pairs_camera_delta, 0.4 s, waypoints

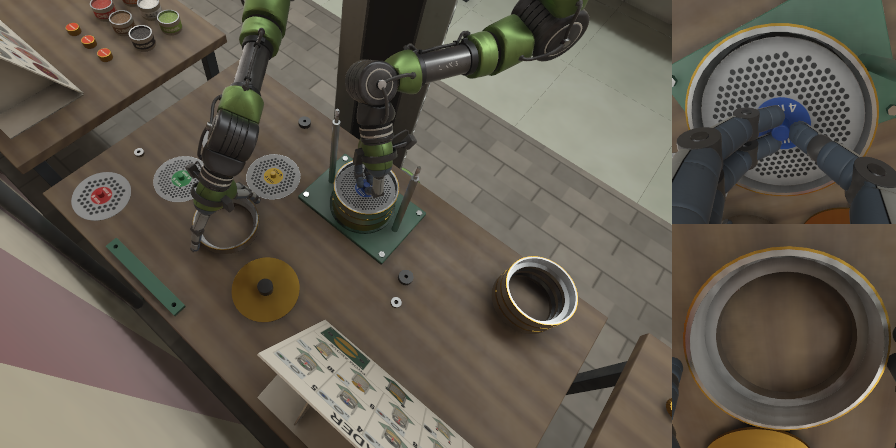R -241 -7 913, -6 46 89, 65 -65 38, 126, tips 0 -84 140, 12 83 141, -12 83 142. L 66 -84 892, -7 44 90, 32 86 -39, 3, tips 0 12 146, 12 -8 147, -12 -9 147. Base. Camera 851, 6 -46 -89

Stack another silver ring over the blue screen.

R: position x=+0 y=+2 z=+4 rotation rx=-0.1 ry=+0.0 rz=+0.0 thumb thumb_x=+0 thumb_y=+8 thumb_z=+5 index index_x=+0 index_y=-8 index_z=+5 middle middle_x=+0 middle_y=-5 middle_z=+3 | L: position x=-1 y=+5 z=+10 rotation rx=+0.0 ry=+0.0 rz=+0.1 grip=+8 thumb thumb_x=+0 thumb_y=+5 thumb_z=+0 index index_x=+0 index_y=-7 index_z=+0 middle middle_x=+0 middle_y=-7 middle_z=+0 | base forward=+0 left=+0 turn_left=+0.0
